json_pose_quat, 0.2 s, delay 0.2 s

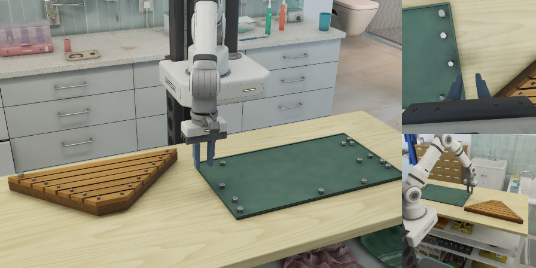R 565 -215 89, 0 -1 -100, -1 -100 1, 26. Base. Camera 1626 -635 746, -83 32 -45, 36 93 1
{"arm": {"position": [0.565, -0.215, 0.089], "rotation": [0.003, 1.000, -0.004, -0.002], "gripper": 0.026}, "base": [0.000, 0.000, 0.000]}

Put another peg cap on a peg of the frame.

{"arm": {"position": [0.582, -0.168, 0.054], "rotation": [0.001, 1.000, -0.003, -0.002], "gripper": 0.027}}
